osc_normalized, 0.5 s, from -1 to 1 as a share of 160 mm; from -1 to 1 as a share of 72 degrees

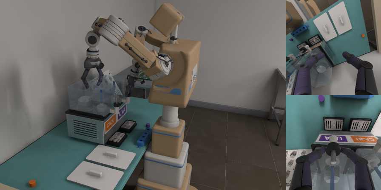R 328 -91 273, 26 0 -96, 1 100 0, 38, tips 0 -28 146, 0 27 147. L 347 331 474, 8 -4 -100, 42 91 0, 48, tips 0 33 146, 0 -32 146. Base. Camera -260 1303 868, 30 -88 -37, -94 -34 3

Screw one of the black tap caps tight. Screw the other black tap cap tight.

[0.000, 0.000, 0.000, 0.000, 0.000, 0.000, 0.19, 0.000, -0.036, 0.001, 0.000, 0.030, 0.001, 0.000, 0.000, 0.000, 0.000, 0.000, 0.000, 0.23, 0.000, 0.000, 0.000, 0.000, 0.000, 0.000, 0.000, 0.000, 0.000]
